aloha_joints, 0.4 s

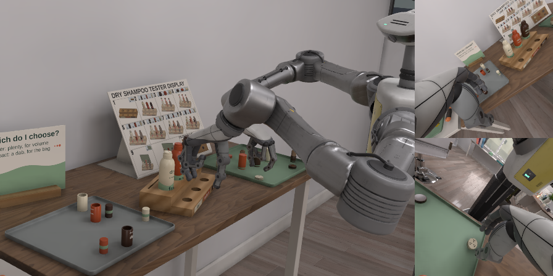R joints 76 68 -79 117 127 -84 -101, 457 -247 900, -1 0 -100, -94 35 1, 40, tips 14 23 134, 25 79 135, 7 79 135, -11 43 72. L joints 16 89 -1 140 78 -69 38, 497 352 1052, 0 0 -100, -94 34 0, 57, tips 13 -14 134, 26 -87 135, 7 -87 135, -11 -43 71. Torso joints 679. Base. Camera 214 1503 1497, 23 -93 -28, -96 -26 7
[0.283, 1.554, -0.026, 2.442, 1.363, -1.205, 0.669, 0.55, 0.013, -0.014, 0.134, 0.026, -0.087, 0.135, 0.007, -0.087, 0.135, -0.011, -0.043, 0.071, 1.326, 1.192, -1.378, 2.037, 2.217, -1.468, -1.770, 0.38, 0.014, 0.023, 0.134, 0.025, 0.079, 0.135, 0.007, 0.079, 0.135, -0.011, 0.043, 0.072, 0.679, 0.000, 0.000, 0.000]

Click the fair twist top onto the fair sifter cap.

[0.284, 1.554, -0.026, 2.442, 1.363, -1.205, 0.669, 0.55, 0.013, -0.014, 0.134, 0.026, -0.087, 0.135, 0.007, -0.087, 0.135, -0.011, -0.043, 0.071, 1.312, 1.182, -1.385, 2.045, 2.187, -1.481, -1.799, 0.38, 0.014, 0.023, 0.134, 0.025, 0.079, 0.135, 0.007, 0.079, 0.135, -0.011, 0.043, 0.072, 0.679, 0.000, 0.000, 0.000]
